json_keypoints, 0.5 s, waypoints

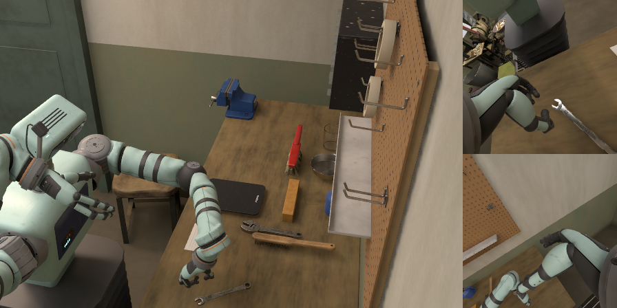R 320 -208 560, 53 68 -50, 67 -70 -24, 81, tips 13 -10 103, 18 89 104, 3 90 105. L 451 0 92, 25 25 -94, 88 35 32, 18, tips 14 -18 90, 14 -61 92, 5 -37 62. Camera 752 -925 1209, -18 80 -57, 98 22 0
{"right": {"points": [255.7, -289.7, 620.4, 286.3, -172.9, 571.9, 353.5, -243.8, 547.9], "thumb": [12.6, -10.3, 103.3], "index": [17.8, 89.0, 104.3], "middle": [3.4, 89.6, 105.3]}, "left": {"points": [421.1, -29.4, 204.1, 467.5, 6.7, 97.8, 433.9, -6.5, 85.5], "thumb": [14.0, -18.1, 90.3], "index": [13.7, -60.8, 92.0], "middle": [5.0, -37.0, 61.8]}}

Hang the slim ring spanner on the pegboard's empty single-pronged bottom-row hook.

{"left": {"points": [414.1, -15.0, 182.4, 480.2, 9.7, 83.4, 445.3, 17.2, 69.4], "thumb": [14.0, -17.4, 90.5], "index": [13.5, -60.8, 92.0], "middle": [5.0, -37.0, 61.9]}}
